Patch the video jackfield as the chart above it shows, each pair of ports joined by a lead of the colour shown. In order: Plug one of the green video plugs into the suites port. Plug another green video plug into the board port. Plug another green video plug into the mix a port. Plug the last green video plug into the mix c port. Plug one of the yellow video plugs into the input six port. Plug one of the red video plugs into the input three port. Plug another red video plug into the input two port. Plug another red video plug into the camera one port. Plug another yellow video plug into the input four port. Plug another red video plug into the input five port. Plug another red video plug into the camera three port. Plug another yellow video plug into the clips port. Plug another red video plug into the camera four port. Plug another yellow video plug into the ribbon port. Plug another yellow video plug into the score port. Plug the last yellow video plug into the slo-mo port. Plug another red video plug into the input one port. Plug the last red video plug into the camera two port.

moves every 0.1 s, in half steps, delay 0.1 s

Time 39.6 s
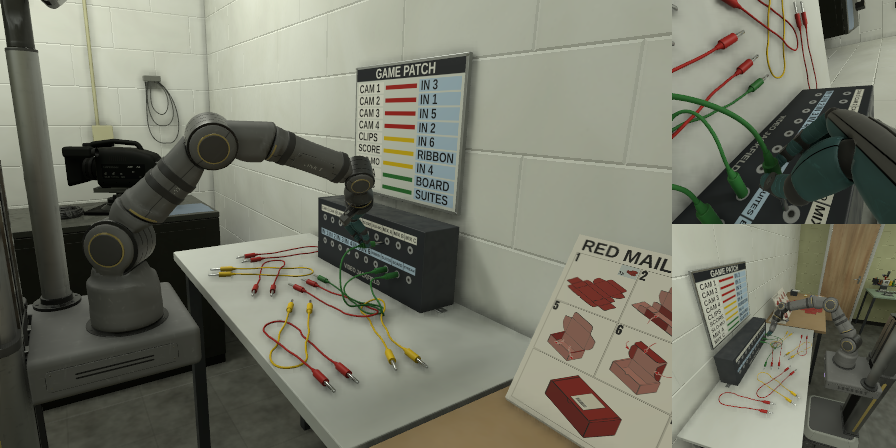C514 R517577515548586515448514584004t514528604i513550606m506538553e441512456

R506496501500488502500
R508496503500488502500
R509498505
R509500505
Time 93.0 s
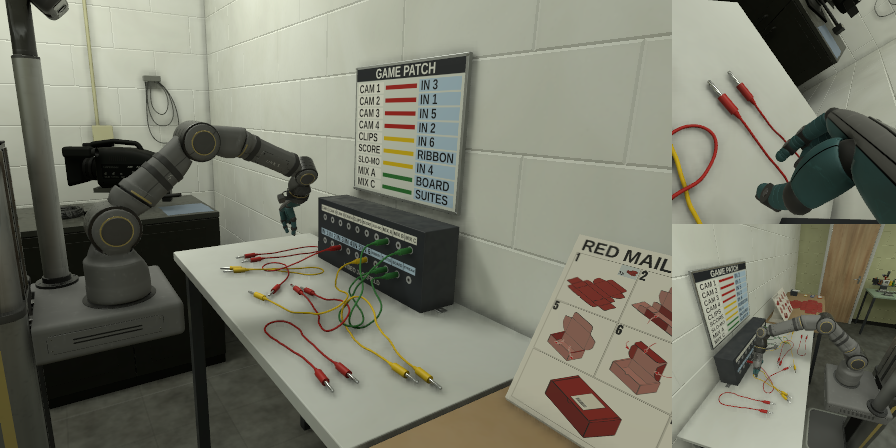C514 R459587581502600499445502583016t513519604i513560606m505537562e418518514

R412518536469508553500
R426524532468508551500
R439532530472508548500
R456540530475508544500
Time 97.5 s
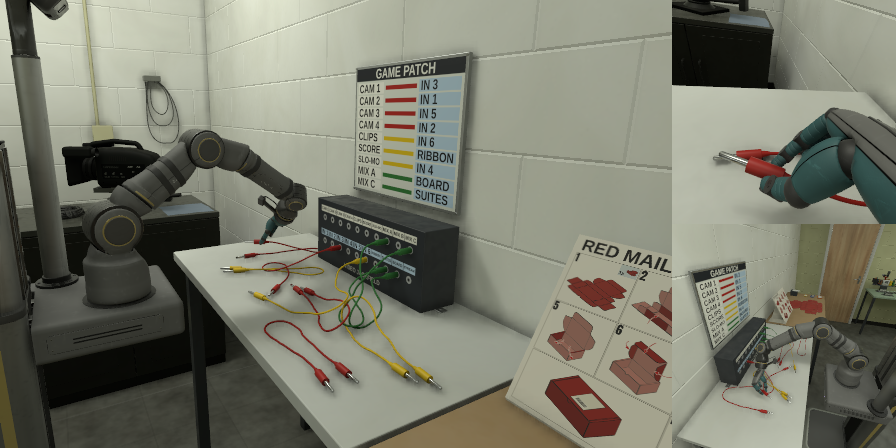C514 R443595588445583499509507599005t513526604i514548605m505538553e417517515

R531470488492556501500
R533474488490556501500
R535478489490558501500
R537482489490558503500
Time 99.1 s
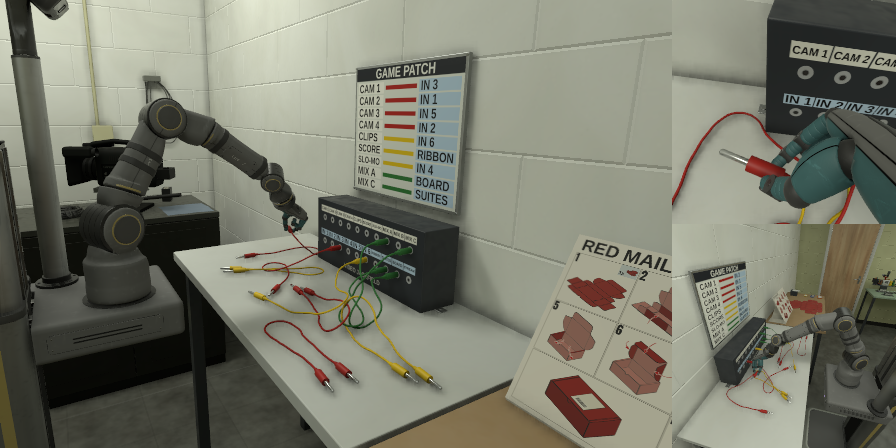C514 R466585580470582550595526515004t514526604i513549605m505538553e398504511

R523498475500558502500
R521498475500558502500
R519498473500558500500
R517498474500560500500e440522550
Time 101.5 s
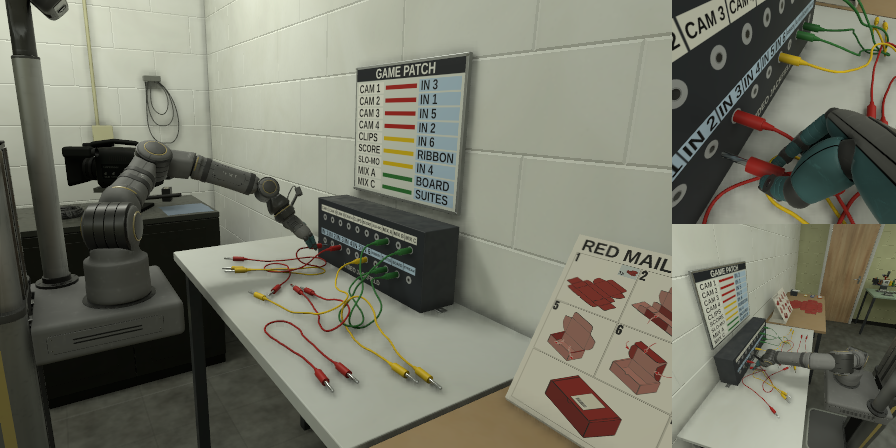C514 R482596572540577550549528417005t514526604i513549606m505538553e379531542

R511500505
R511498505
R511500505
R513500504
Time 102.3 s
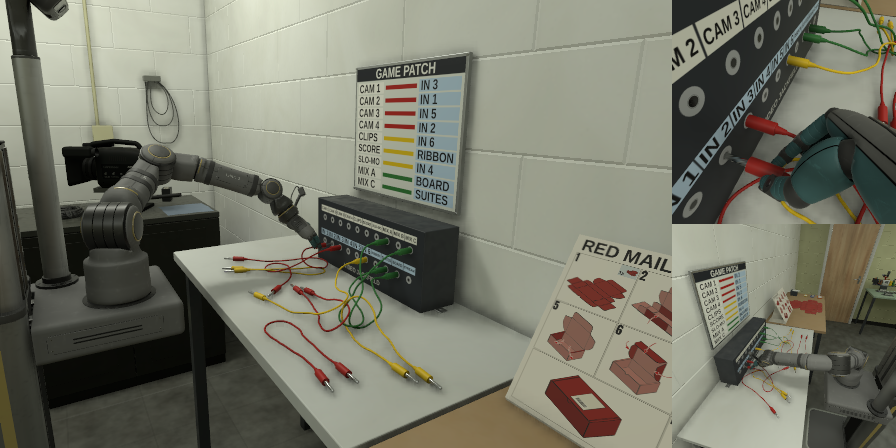C514 R485596574541576550549527417005t514526604i513549606m505538553e381533543

hold
hold
hold
R506500501t500515495i503484493m500500501
R511500505t501523491i505477489
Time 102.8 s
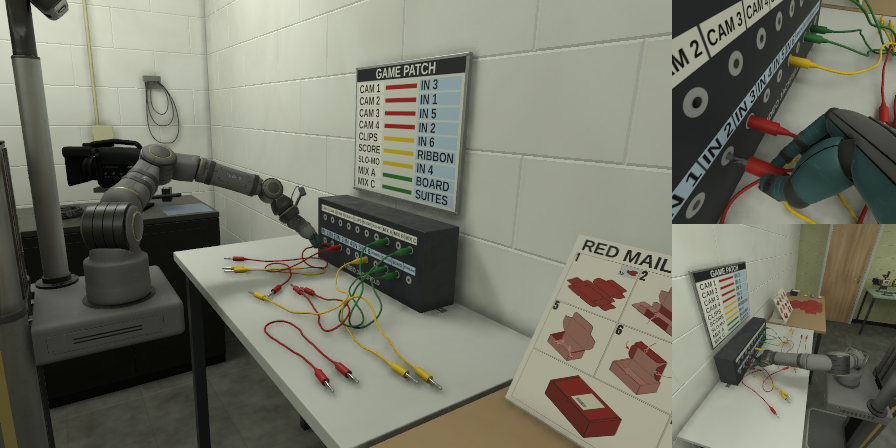C514 R486596574541576550549527417004t514526604i513548606m505538553e382533543

R513500508t501524490i505476488
R513498510t502525490
R512496515t502527488i505474486m500500499
R514496518t504531485i507470482
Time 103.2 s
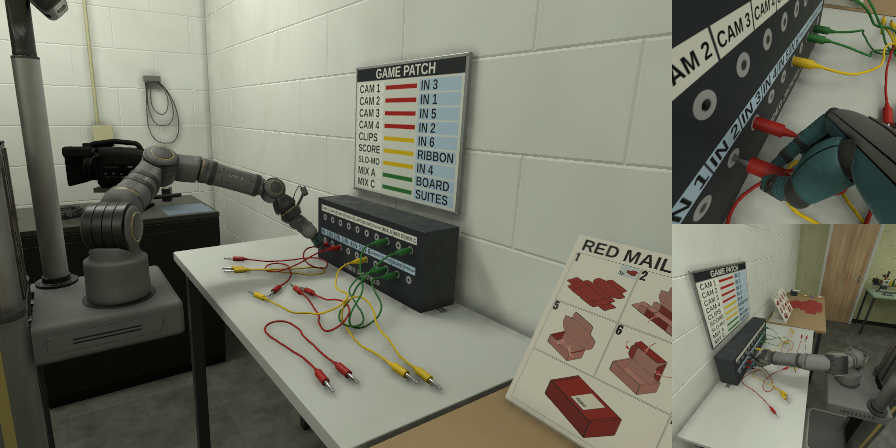C514 R487596576541576550549527417003t513527604i513548605m505538553e383535544

R515496520t505535481i508466478
R515496522t505538477i509463473
R519496524t506541473i510460467
R523498523t508543469i512456461
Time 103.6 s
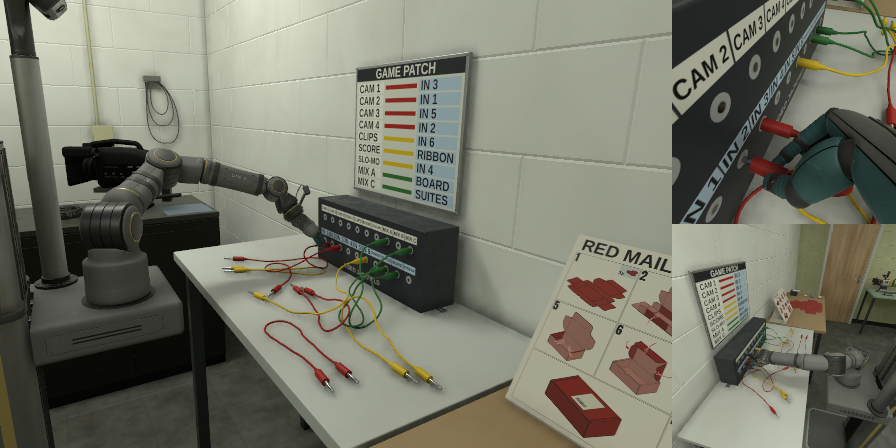C514 R489595577541577549548527417001t511531603i513551606m505538553e386536544

R523500521t510540472i513454460
R518500516t509536474i513451459
R513498510t508533476i514449457
hold
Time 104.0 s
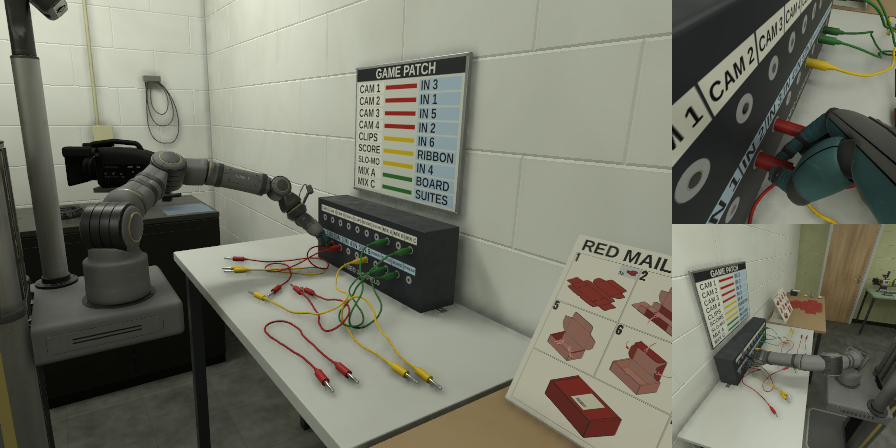C514 R491596580541577549548527417000t511536601i512556606m505538552e388538544

hold
R511498507502498498500t508532478
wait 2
R509502495
R508504485
R506504483
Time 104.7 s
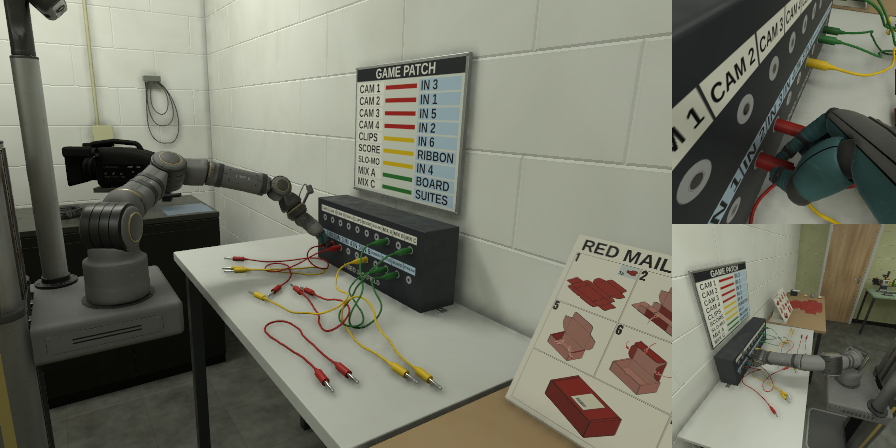C514 R491596580541576550549528417000t511536601i512556606m505538552e388537544

R506504483t506526485i510456473
R506502487t502511496i503483495
Rt499502499i500502500
Rt499504498i499506500
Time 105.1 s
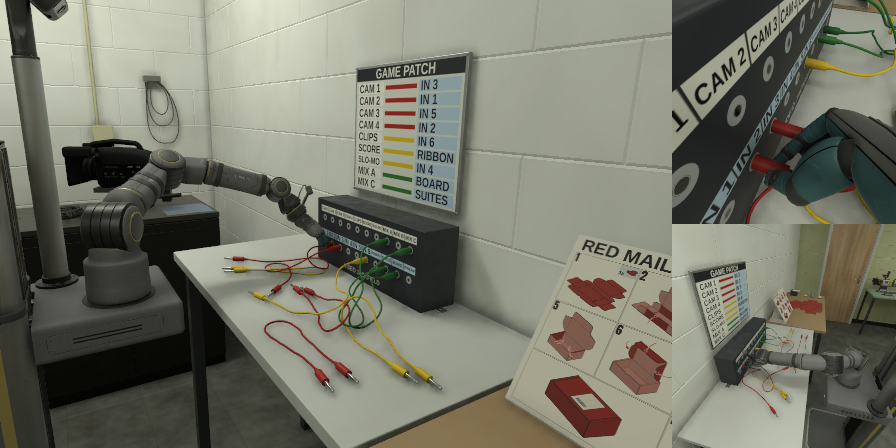C514 R491596578541576550549528418002t512530604i513551605m505538552e387536544

Rt500504498i499506500
Rt500503498i500505500
Rt500498499i500506500m500500502
Rt501493500i500504500m500499505
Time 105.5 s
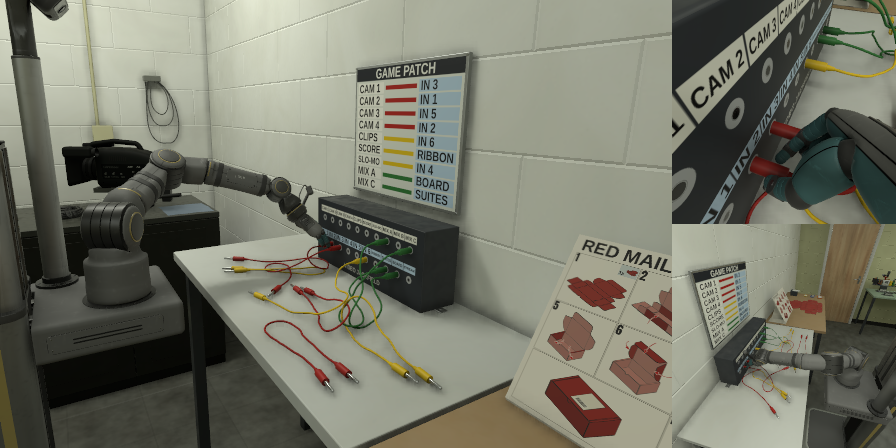C514 R491596578541576550549528418008t511528603i513558605m505538552e387536544

Rt501491501i500501500
R497484492497496504500t501492501m500500505
R487454481489490511500t501496501m500500505
R475434467481480521500t501499501
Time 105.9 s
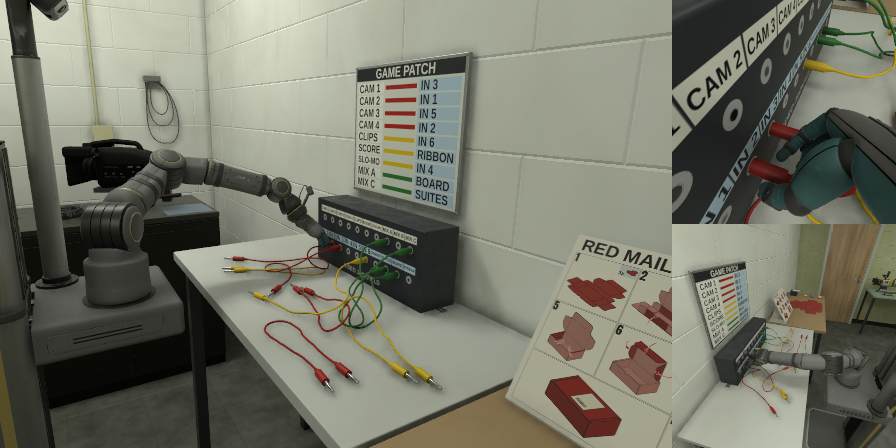C514 R491595577540577550550527418017t512519604i513560605m505537558e387534543

R463436452470472530500
R458454439462466535500i500499500m500500502
R456476429458464536500t500501500
R456494427456464534500
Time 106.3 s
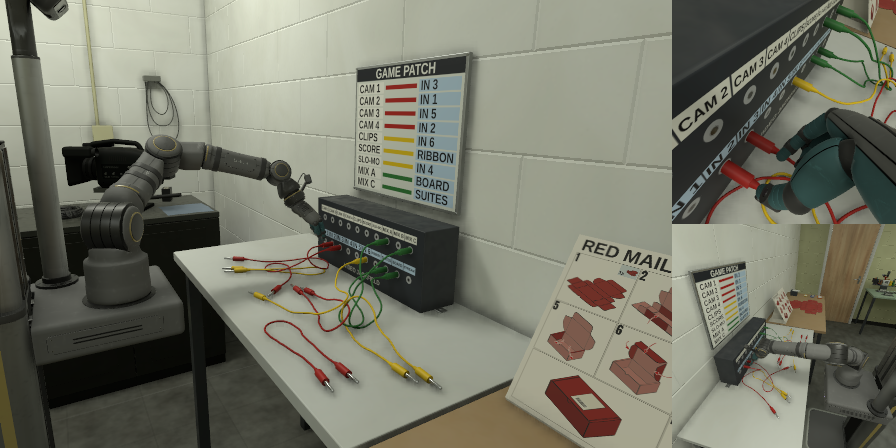C514 R484586569519590540559522422017t513518605i513560605m506537562e387524537

R458506427454464532500
R461510431452462533500
R463512432452462531500e496496497
R463512434449462529500
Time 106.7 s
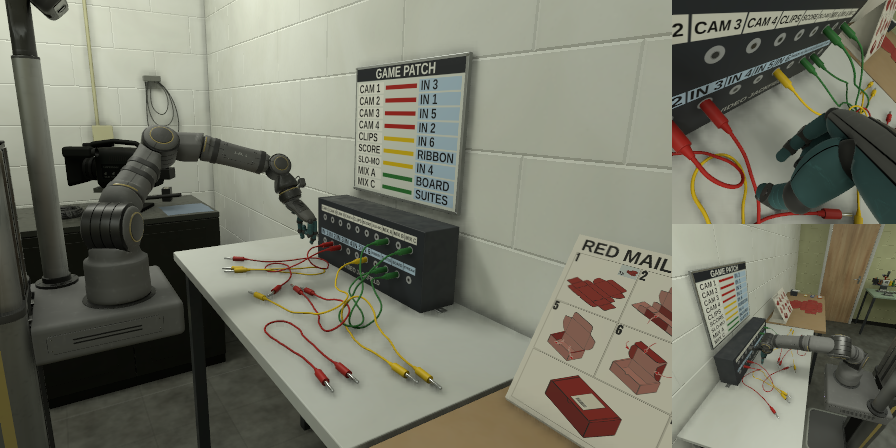C514 R476587557495599516571515431016t513519604i513559605m506537562e387521535

R465512436449462527500
R468516440449462523500
R468524442448462521500
R469532448448462519500
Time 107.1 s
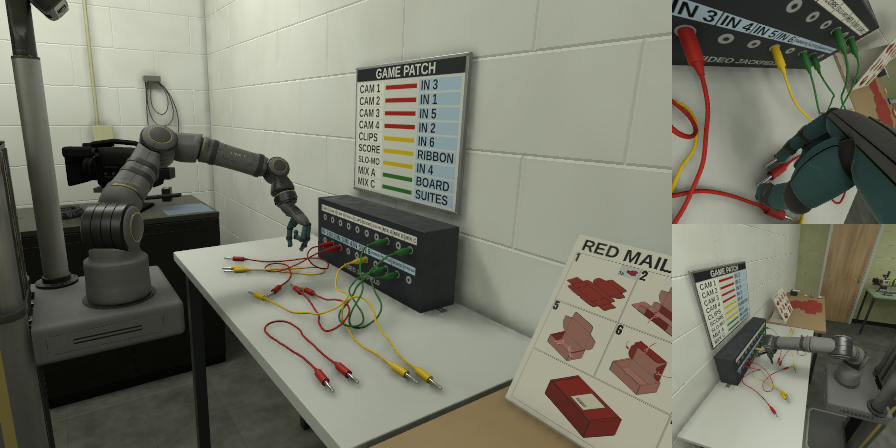C514 R470589545481597484583508445016t513519604i513559605m506537562e385521536

R471538451450464517500
R474544459455468512500
R477548467461472507500
R483540476470480504500
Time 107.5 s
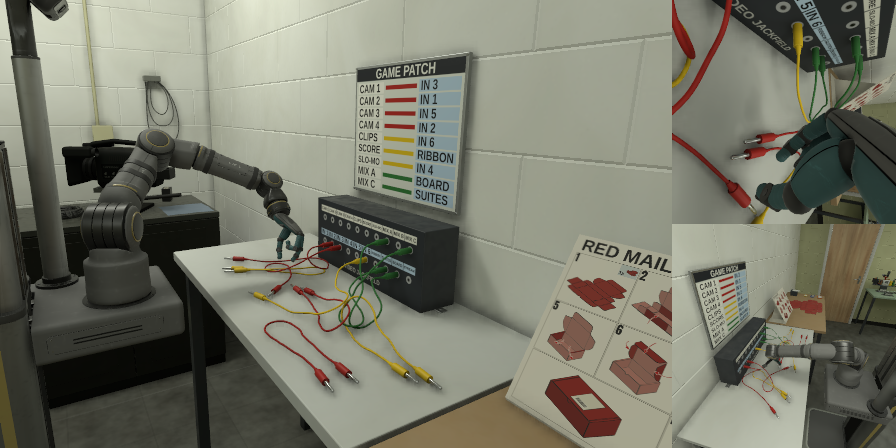C514 R465595536479586454592502462016t513519604i513559605m506537562e381525539

R490524485482488502500
hold
hold
hold
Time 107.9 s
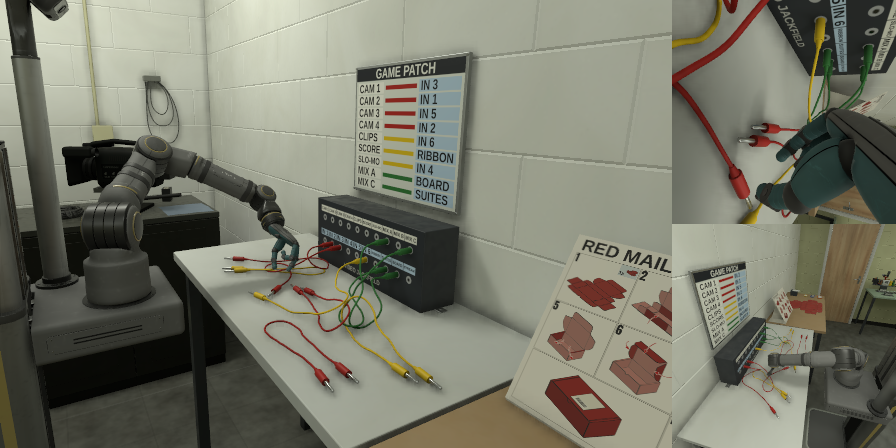C514 R463599534481581444595500469016t513519604i513559605m506537562e379528540

R498516488
R495530478
R492542473
R492542473
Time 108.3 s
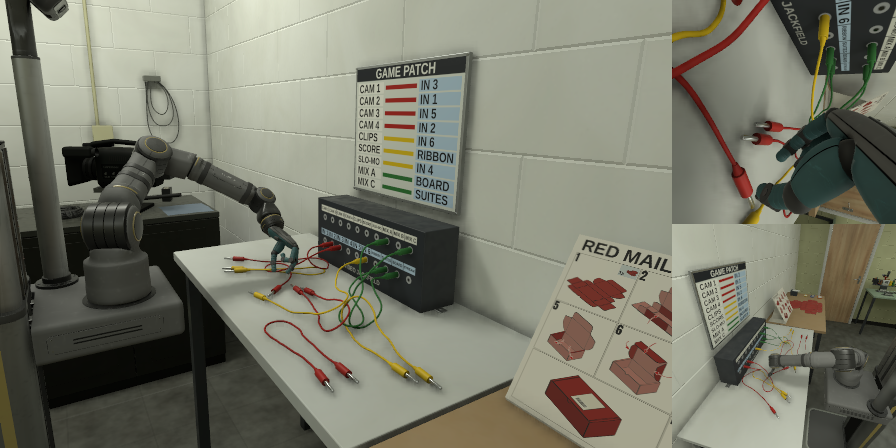C514 R463603532481580444595500469016t513519604i513559605m506537562e379529541

R495540476
R496536482t500503500i500497500
R496532486t500505500i500495500
R499526492i500495500
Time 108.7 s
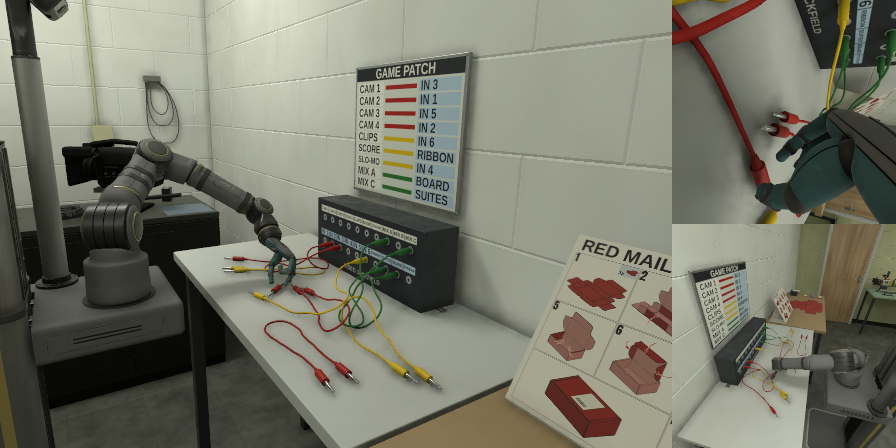C514 R461609528481580444595500469014t513520604i513558605m506537562e379531542

R499516494t500504500i500495500
Rt499504500i500495500
Rt500504500i500495500
Rt501505500i501494500
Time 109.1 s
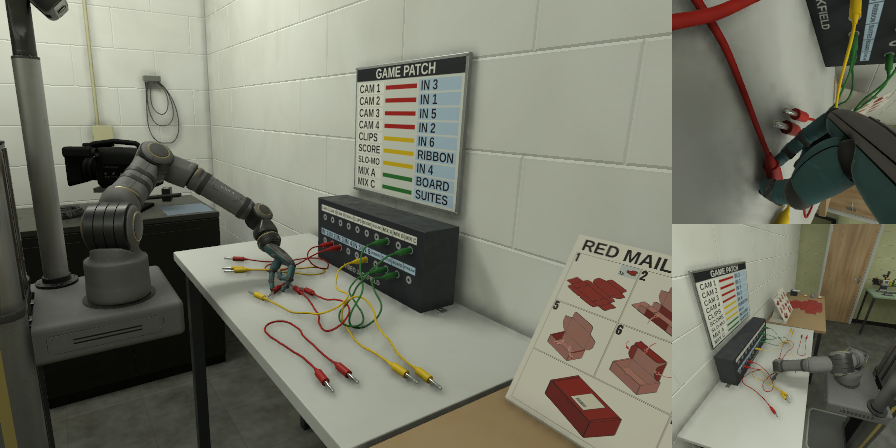C514 R461611528482581444595500469007t512525604i513553606m506537563e379532542

Rt501505500i501493500
Rt501501500i501496499
Rt501507497i502489496m500500499
Rt501515494i503482492m500500497
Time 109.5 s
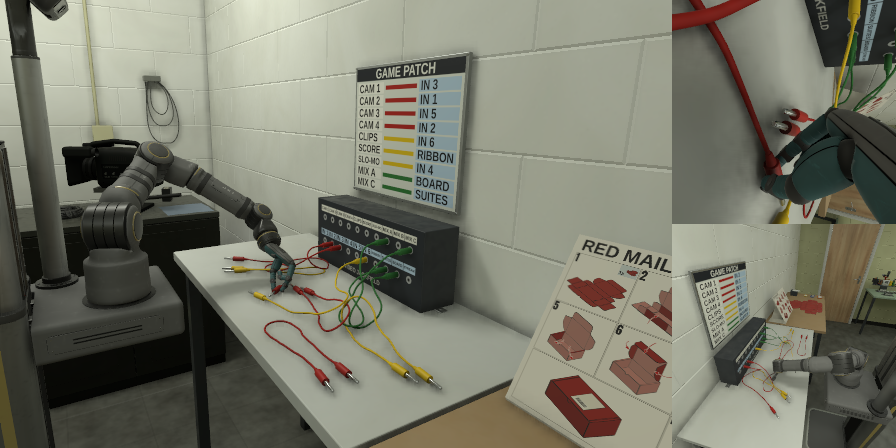C514 R461611528482581444595499469004t513527605i513552606m506537563e379532542

Rt502520492i504478490
Rm500500497
R500490500500492502500m500500497
R501464504500480502500
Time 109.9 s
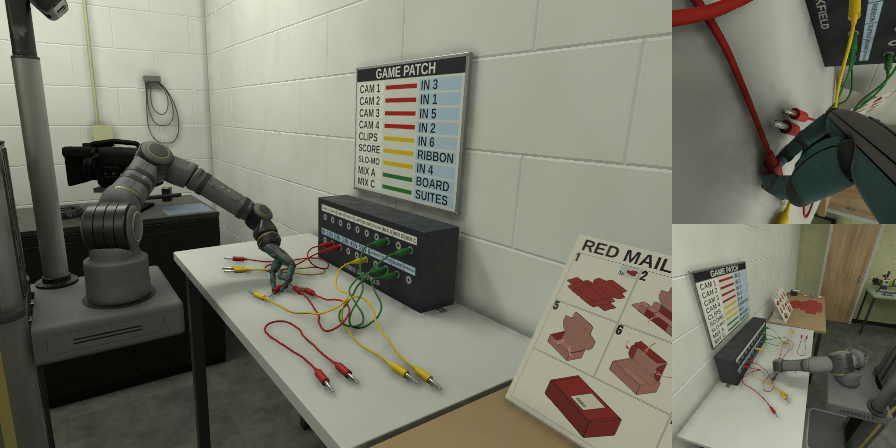C514 R461611527482581444595500469002t512529604i514550606m506537559e379531542

R503438510503468504500i503480491m500500497
R504418518504456503500t502513496i501486495
R507414525505450505500t502508498i501491497m500500497
R508416533505446505500t502509497i502490496
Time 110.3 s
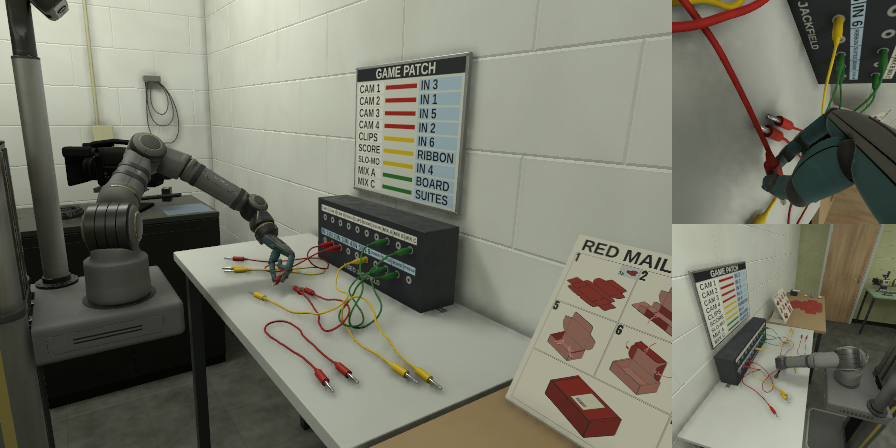C514 R462601529491581442599502487003t512528604i513550606m506537556e374521536

R511420539505444507500i502490497m500500498
R514426543505444507500t501509497m500501498
R516430544505444509500
R516436548505444509500i501490497
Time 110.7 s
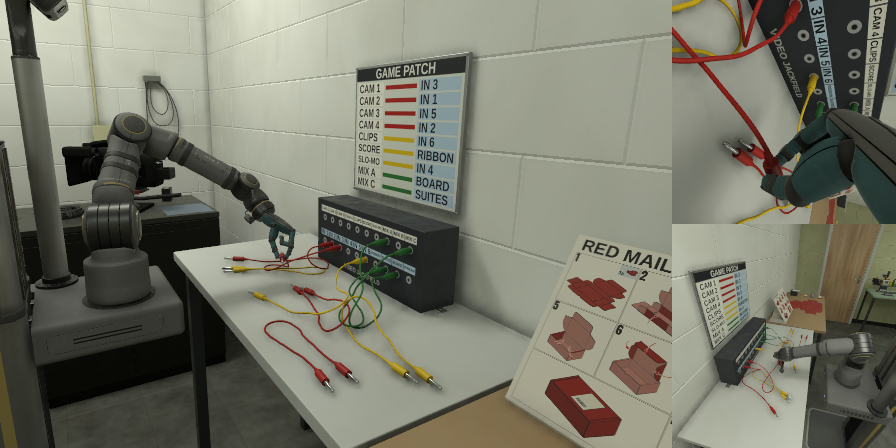C514 R464588536506583444598506519003t513528604i514550606m506538553e372510525

R517438550503444510500
R517442552503444510500
R517446552501444508500
R515452551501442508500
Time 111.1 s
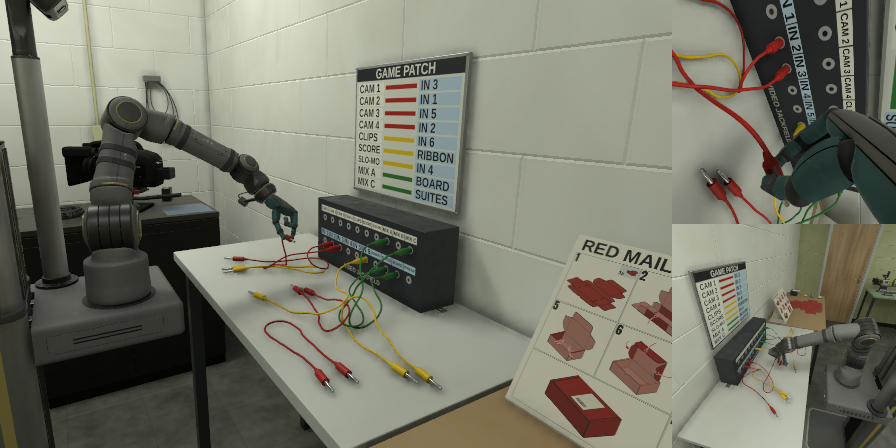C514 R467578545519585450586510550004t513528604i513550606m506538553e377502514

R512456549501442506500
R512460549501442506500
R510462547499444504500
R508466547498444502500
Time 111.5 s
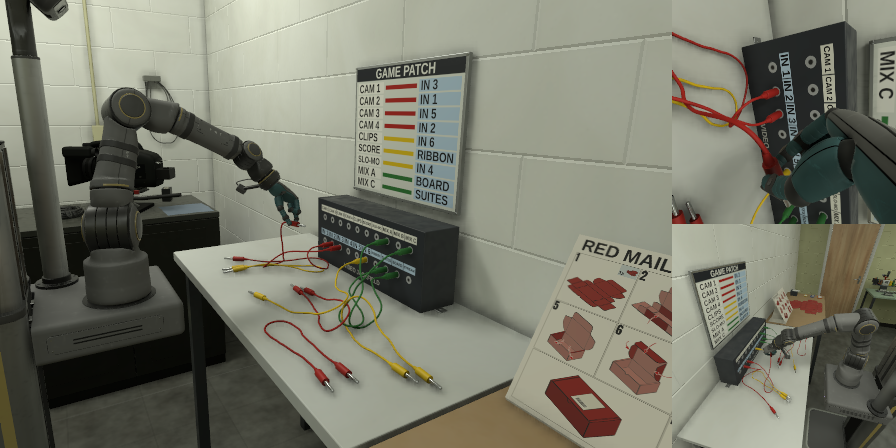C514 R469571554531585458564513575004t513528604i513550606m506538553e383499506

R506472544498442500500
R503478542500442498500
R501484542499442496500t501510497i501489496
R499488540499442496500t501509498i501490497
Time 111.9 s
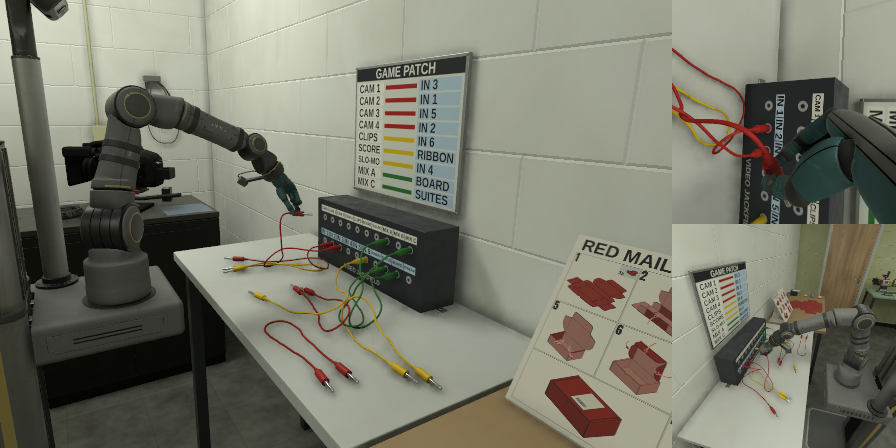C514 R470567562543585470537515592004t513528604i513550606m506538553e387498503

R499492538499442496500
R499498536501442494500
R501502536501442494500t502511497i502488496
R503508536501442494500t502513496i502486495
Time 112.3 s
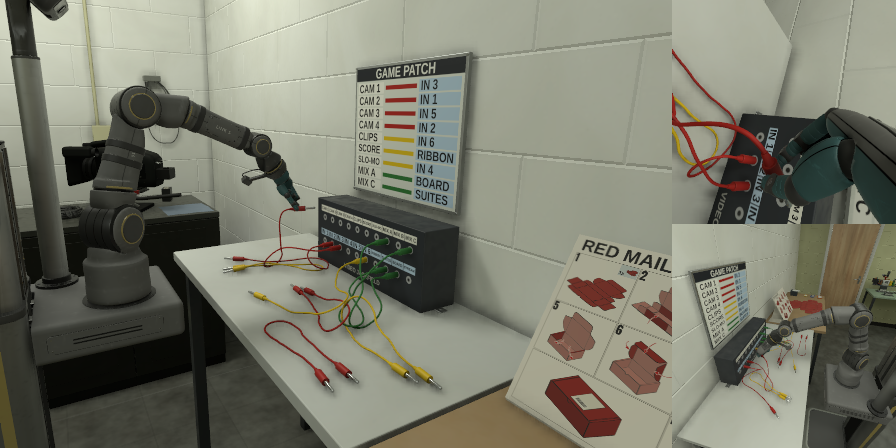C514 R470566569553584485505514599004t513528605i513550606m506538553e390498502

R505514538501442494500t502515495i503484494
R509520537503444494500t502517494i503483493
R515528536503446496500t502519493i503481492
R520534532503452496500t503520492i504480491
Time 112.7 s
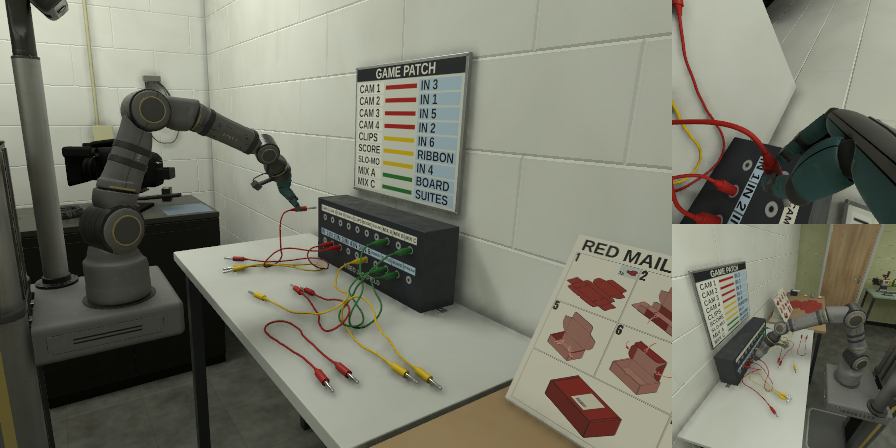C514 R471568576557582504474514595003t513528604i514550606m506538553e397501504

R524538529501458496500
R525542523502466498500t505516494i497483492
R522536517500474498500t506518493i503481492
Rt505520492
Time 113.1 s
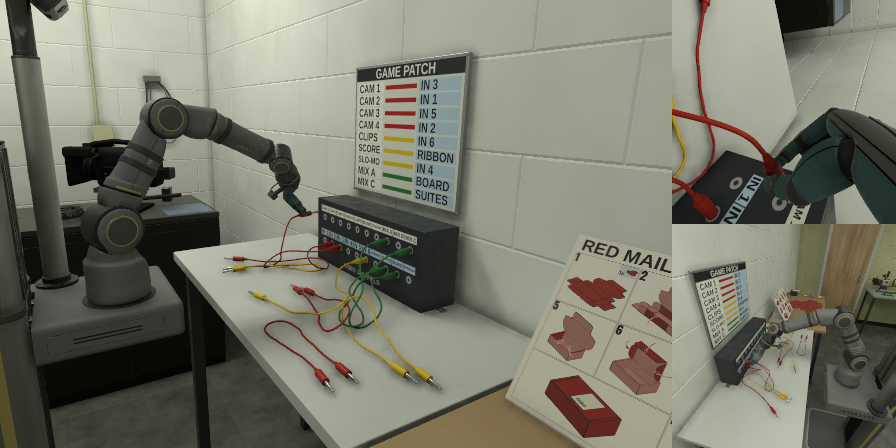C514 R475575581556581518453514587003t512528604i516549606m506538553e405505508

R506510503t505517494i500483493
Rt504511497i499489496
Rt504508497i498491496
Rt504509497
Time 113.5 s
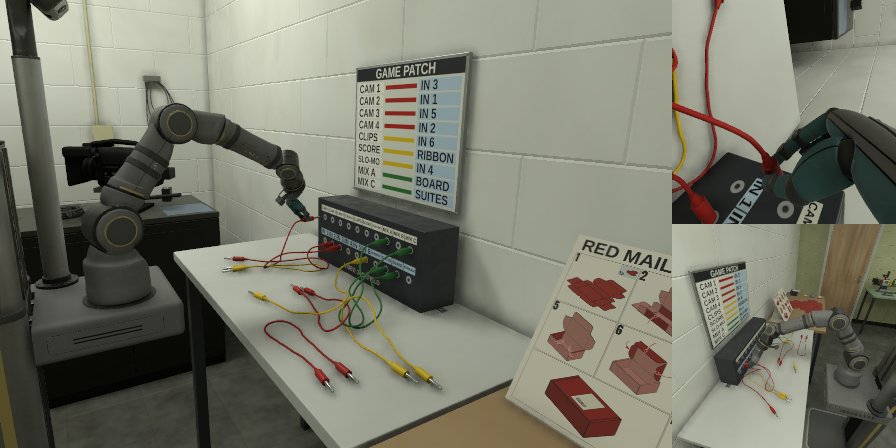C514 R476577582556580520449514585003t513528604i515550606m506538553e406506508

Ri501491497
hold
hold
R504498503497492506500t500509497
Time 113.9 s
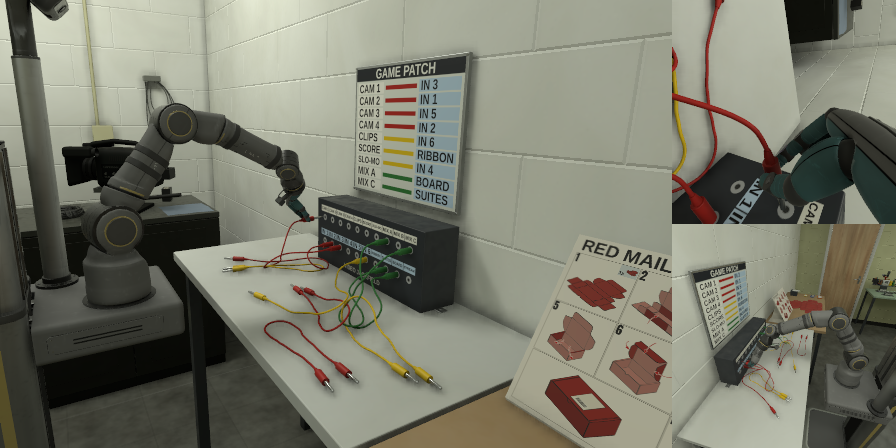C514 R476577582556580520449514585004t515527604i513550605m506538553e406506508

R507496507494486513500
R511498507
R511500507
R511500505498498502500
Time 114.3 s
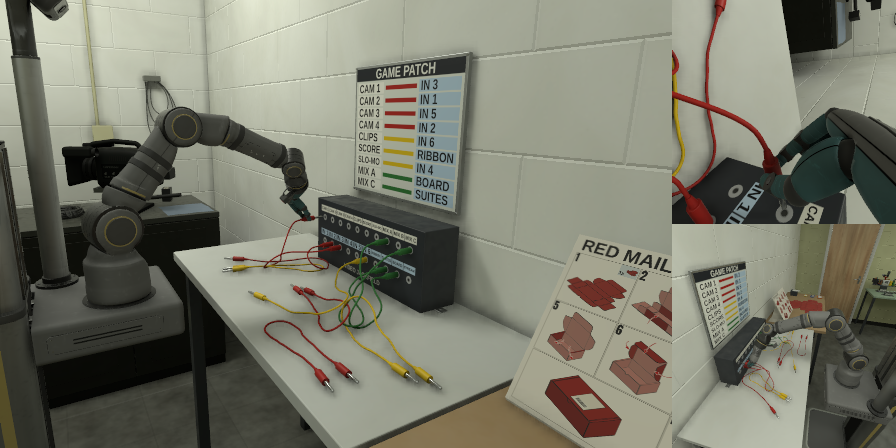C514 R477577583550584521443514581004t515528604i513550606m506538553e410509511

R511500505e506510513
R513498504
R511498505
R511498505
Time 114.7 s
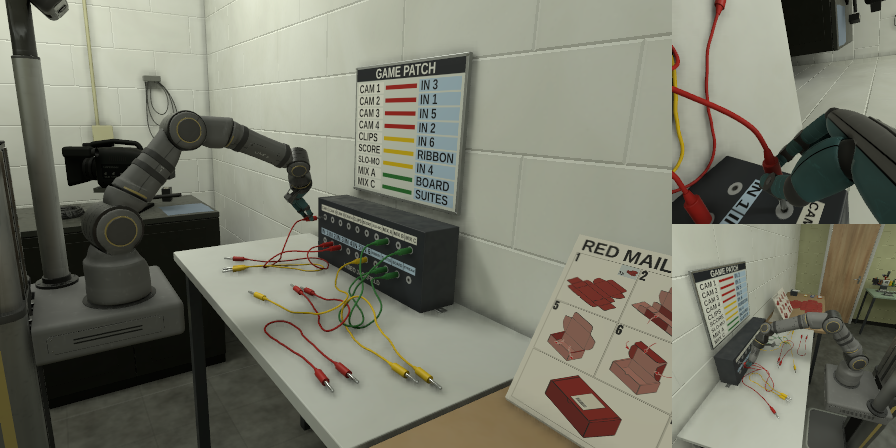C514 R479577584550584521442514581004t515528604i513550606m506538553e411511512

R511498505
hold
R504500501
hold
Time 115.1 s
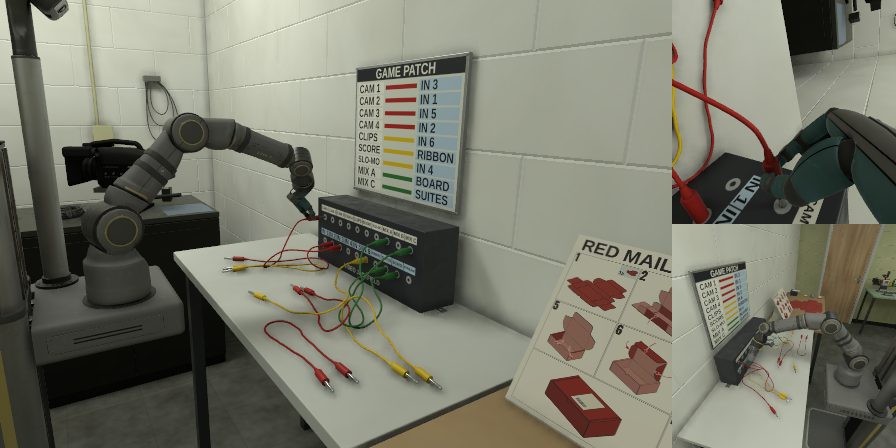C514 R480577585550584521443514581004t515528604i513550606m506538553e412512513

Rt499509497
hold
hold
R504498501t501515495i503484494m500500501
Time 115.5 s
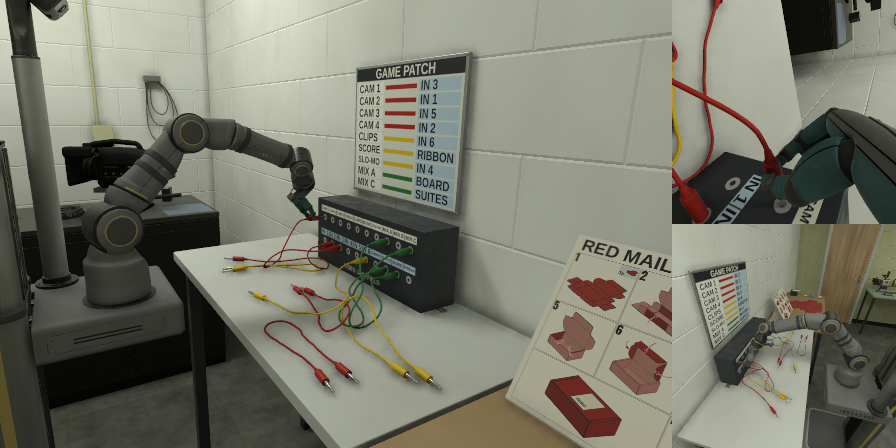C514 R480577585550584521443514581004t514528604i513550606m506538553e412512513

R509498505t502523491i504477490
R515498504t502524490i504476489
R517498506
R521498503t502526489i505474487m500500499
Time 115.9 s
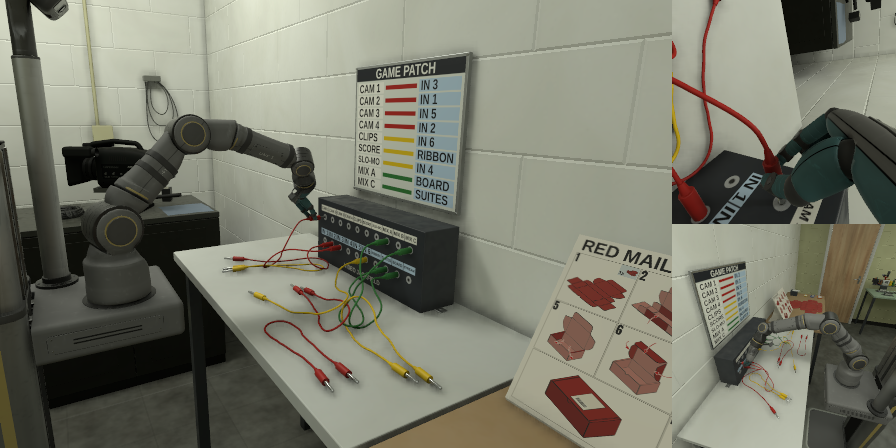C514 R481577586549584521442514581003t514529604i513550605m506538553e413513514

R526498501t503530485i507470483
R528498500t504534481i508466479
R528498500t504537477i509462474
R533498502t504540473i510459469
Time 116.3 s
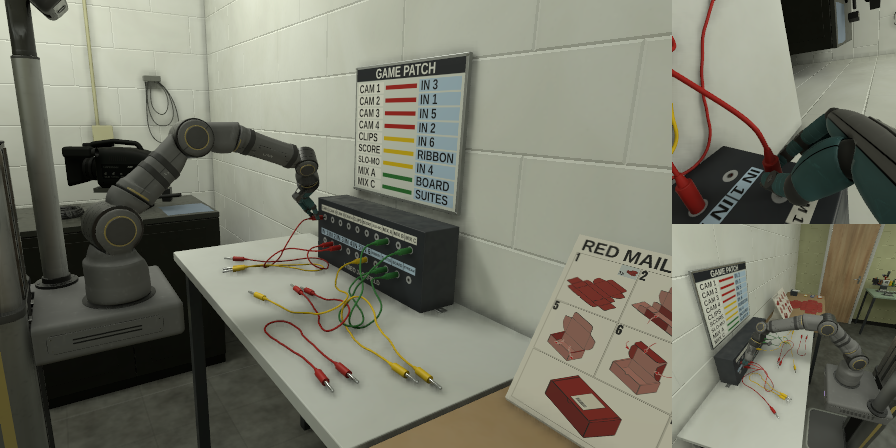C514 R483577586549585521442514580002t515530604i513550606m506538553e415516515

R535498505t505542468i511457463
R535500507
R531500508t503538471i511453462
Rt503535474
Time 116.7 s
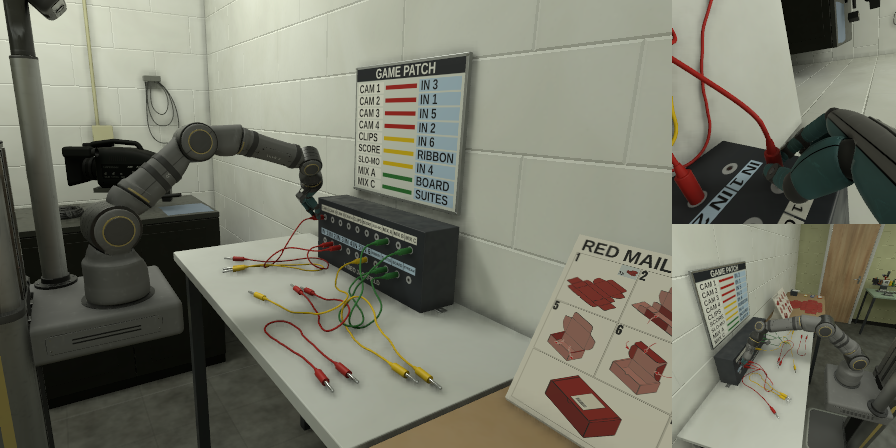C514 R486577587549585521442514580000t517537601i513557606m506538553e417519516

Rt503533475i512449461
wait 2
R513498504
hold
R515498504
R517498506
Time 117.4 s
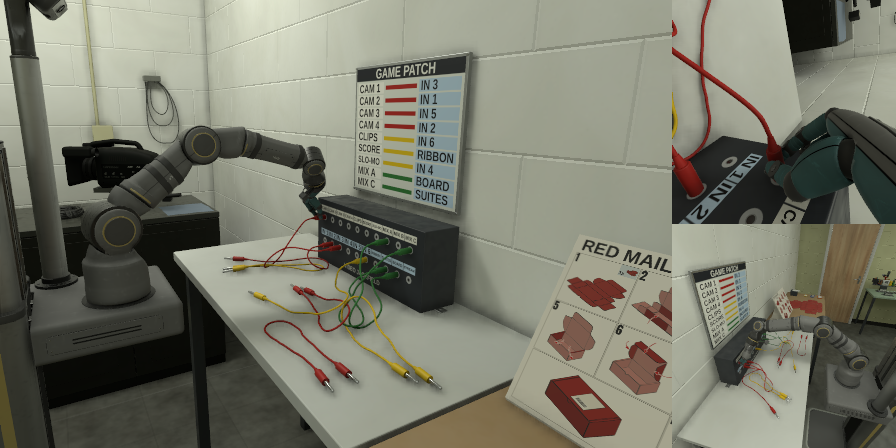C514 R487577587549585521441514580000t518538601i513558606m506538553e418519516

hold
R517498506t502533474i511449462
hold
hold
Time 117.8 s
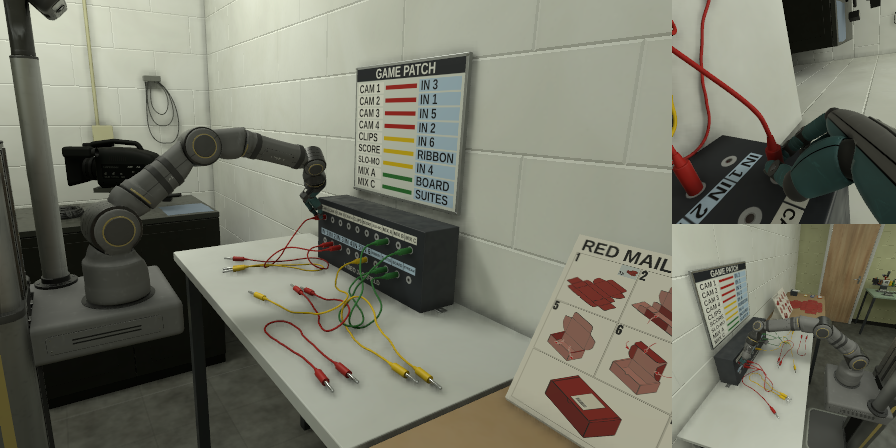C514 R488577588549585521441514580000t519538600i513558606m506538553e418520516

hold
R503500510
R491502511
R487502510
R487502510t501527482i508457476
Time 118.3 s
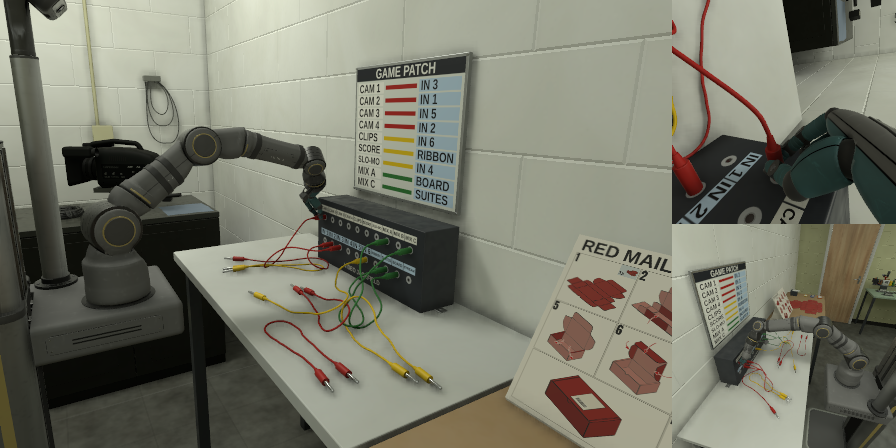C514 R487577587549584521442514580000t518538601i513557606m506538553e417519516

Rt501511495i502484496
R495500509t502501499i501502500
Rt501503498i501505500
Rt500503498i500505500
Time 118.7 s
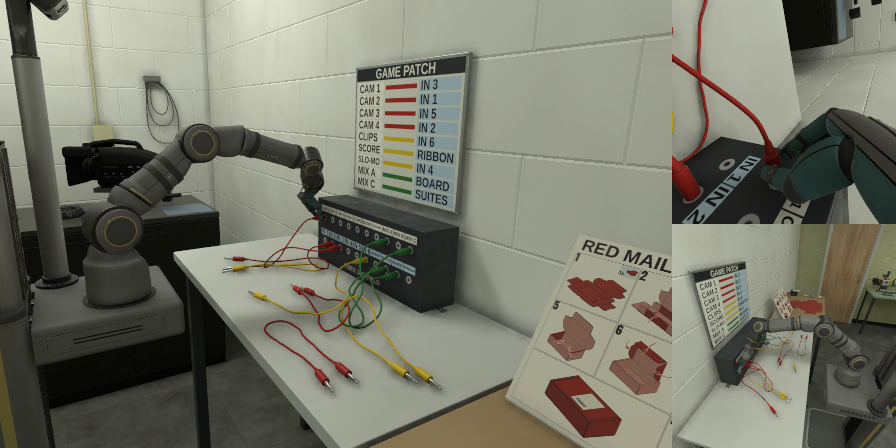C514 R487577588550584521442514581002t518532603i513556606m506538553e417518516

Rt500502498i500505500
Rt499496500i500506500m500499502
Rt497490501i500503500m500499505
R498500502t495488502i500499500m500498506
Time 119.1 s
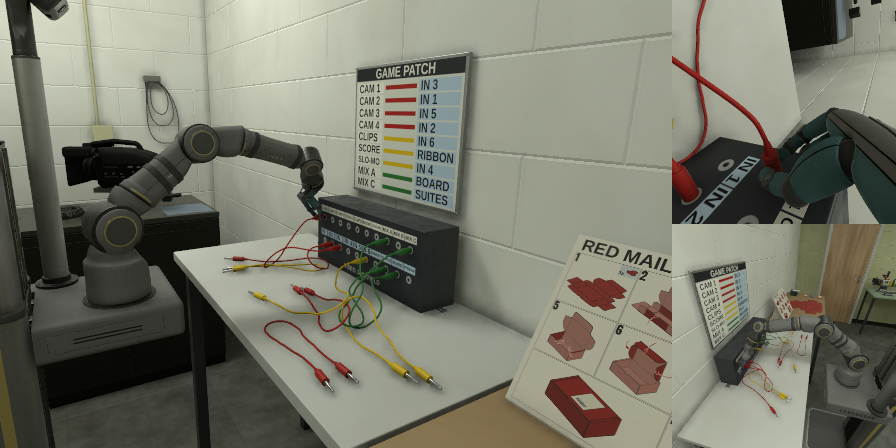C514 R486577589550584521442514581009t518528602i514563606m506537554e416518516

R494484497497502506500t494489502i499497500m500499506
R481456490492506515500t497496501m500500505
R459442483487512526500
R435448478481518537500
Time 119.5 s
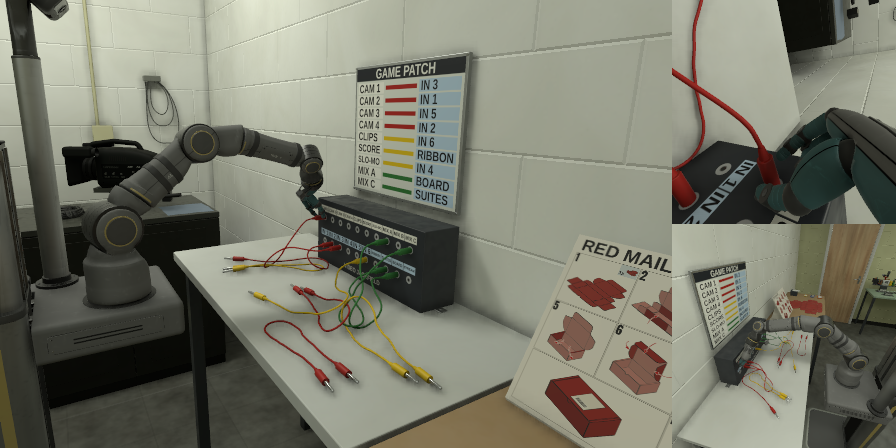C514 R484573588546587518443513581018t513518604i513560606m506536561e415517516

R416474475477524543500t500501500
R406506472476526550500
R406530472477526553500
R412546471479524555500
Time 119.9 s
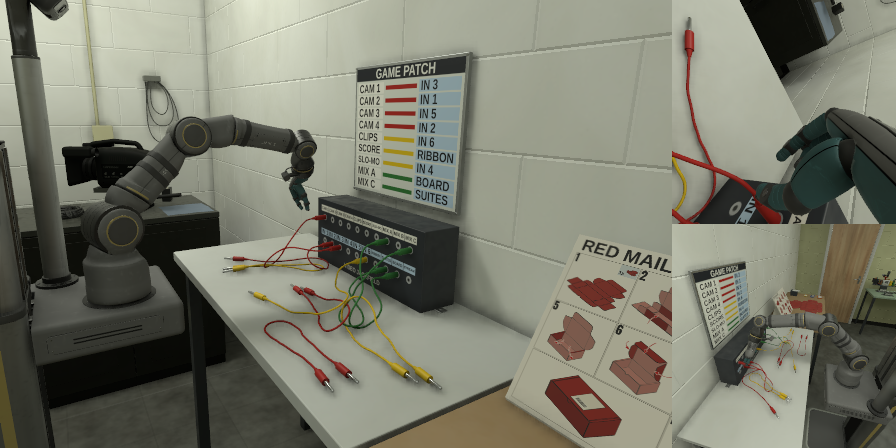C514 R470570584524597502452510587017t513519604i513560606m506536562e410513516

R420554472479522557500e497504508
R430558471481520557500e506512511
R436562470481518559500
R442566469483518559500
